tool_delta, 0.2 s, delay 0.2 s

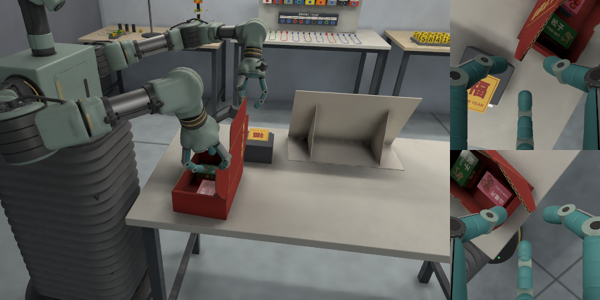R -30 448 716, 22 91 36, -2 37 -93, 45, tips 0 -31 147, 27 15 146, -26 15 146. L 81 449 1088, -9 91 -41, -62 -38 -69, 45, tips 0 31 147, 26 -15 146, -26 -15 147. Base. Camera 1469, 1 50 86, 100 -1 0

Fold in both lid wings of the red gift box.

R502497538500500500501t500500500i500500500m500500500 L504502538500500501501t500500500i500500500m499500500
